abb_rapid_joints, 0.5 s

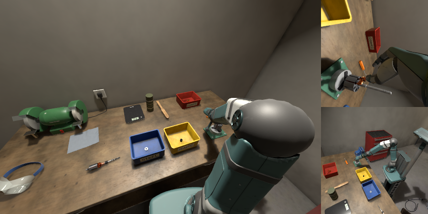R joints 27 7 129 -11 -55, 521 -253 1062, 19 -65 -74, 97 24 4, 19, tips 15 23 125, 15 71 126, 7 43 74. Torso joints 635. Base. Camera 24 164 1597, 77 -8 -64, -10 -99 0
MoveAbsJ [26.6,7.0,128.9,-11.3,-54.7], vmax, fine, tool0;
g_MoveTo 19.5;
Set_thumb [15.2,22.6,124.6];
Set_index [15.1,70.9,125.5];
Set_middle [6.6,43.1,74.2];
Set_torso [634.9];
Set_base [0.0,0.0,0.0];

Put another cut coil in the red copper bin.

MoveAbsJ [30.6,11.4,130.1,-16.4,-58.0], vmax, fine, tool0;
g_MoveTo 19.2;
Set_thumb [15.1,22.8,124.6];
Set_index [15.0,70.9,125.5];
Set_middle [6.6,43.5,74.0];
